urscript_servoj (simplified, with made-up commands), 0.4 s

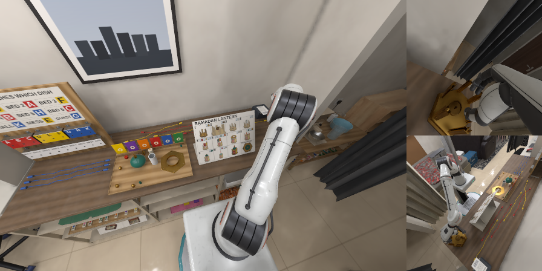R joints 43 41 78 -65 61 71, 498 -585 947, -8 -5 -100, -23 -97 7, 52, tips 22 29 176, 34 102 178, 9 103 178, -14 57 90, -31 56 81. Torso joints 531. Base. Head -15 48. Camera 18 134 1597, 65 -17 -74, -26 -97 0
servoj([0.7516, 0.7076, 1.3697, -1.1375, 1.0637, 1.2335])
rq_move(158)
set_thumb([0.022, 0.029, 0.176])
set_index([0.034, 0.102, 0.178])
set_middle([0.009, 0.103, 0.178])
set_ring([-0.014, 0.057, 0.090])
set_little([-0.031, 0.056, 0.081])
set_torso([0.531])
set_base([0.000, 0.000, 0.0000])
set_head([-0.2603, 0.8366])

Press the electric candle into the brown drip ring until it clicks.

servoj([0.6333, 0.4755, 1.6310, -1.1513, 1.0973, 1.2787])
rq_move(175)
set_thumb([0.022, 0.034, 0.176])
set_index([0.034, 0.099, 0.179])
set_middle([0.009, 0.098, 0.177])
set_ring([-0.014, 0.057, 0.094])
set_little([-0.030, 0.055, 0.084])
set_base([0.000, 0.000, -0.0001])
set_head([-0.2613, 0.8367])
